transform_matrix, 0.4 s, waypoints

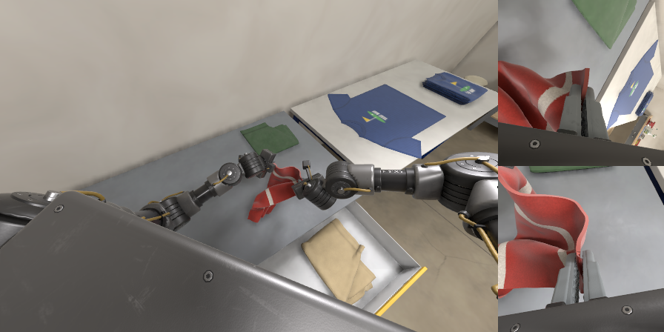R 548 -53 991, 63 18 -75, 61 -72 34, 7. L 604 93 986, 69 -23 -68, 65 -21 73, 3. Base. Head 20 54. Camera 118 25 1626, 55 20 -81, 34 -94 0
right matrix: 0.481 0.608 0.632 0.548 0.672 -0.719 0.179 -0.053 0.563 0.338 -0.754 0.991; gripper: 0.007
left matrix: 0.311 0.648 0.695 0.604 0.950 -0.213 -0.227 0.093 0.000 0.731 -0.682 0.986; gripper: 0.003
base: 0.000 0.000 0.000
head: 0.350 0.948

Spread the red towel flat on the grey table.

right matrix: 0.408 0.652 0.639 0.557 0.771 -0.621 0.142 -0.062 0.489 0.434 -0.756 0.993; gripper: 0.008
left matrix: 0.253 0.664 0.703 0.600 0.968 -0.170 -0.187 0.094 -0.004 0.728 -0.686 0.988; gripper: 0.001
head: 0.347 0.948
